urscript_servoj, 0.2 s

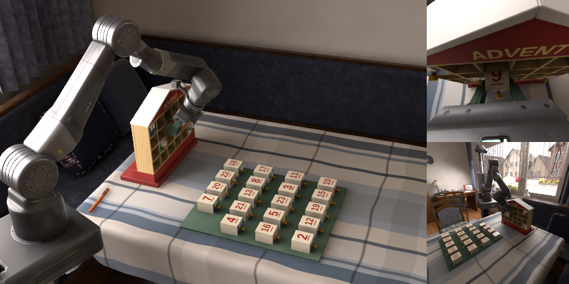R joints -1 58 59 34 79 -122, 639 73 169, -21 54 -81, 93 36 0, 45. Torso joints 499. Base. Camera -462 -1226 1134, 60 61 -52, 69 -72 -5
servoj([-0.0108, 1.0197, 1.0212, 0.5876, 1.3765, -2.1279])
rq_move(152)
set_torso([0.499])
set_base([0.000, 0.000, 0.0000])

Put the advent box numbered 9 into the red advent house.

servoj([-0.0175, 1.0175, 1.0261, 0.5903, 1.3718, -2.1242])
rq_move(117)
set_base([0.000, 0.000, 0.0003])
